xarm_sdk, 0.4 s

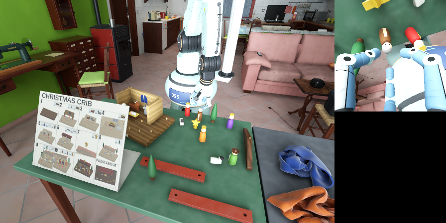R 135 160 107, -27 -16 -95, -48 -83 28, 42, tips 0 -29 146, 25 15 147, -25 14 146. Base. Camera 899 433 559, -71 -45 -54, -54 84 0
arm.set_servo_cartesian([134.9, 159.7, 107.0, 163.7, 8.6, -32.4])
arm.set_gripper_position(251)
arm.move_thumb(0.0, -28.7, 146.2)
arm.move_index(25.3, 14.5, 146.5)
arm.move_middle(-25.4, 14.2, 146.2)
base.move(0.0, 0.0, 0.0)

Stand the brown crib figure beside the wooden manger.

arm.set_servo_cartesian([134.6, 160.4, 101.2, 164.0, 9.0, -32.7])
arm.set_gripper_position(250)
arm.move_thumb(0.0, -27.9, 146.2)
arm.move_index(25.4, 14.5, 146.5)
arm.move_middle(-25.5, 14.2, 146.1)
base.move(-0.1, 0.1, 0.0)
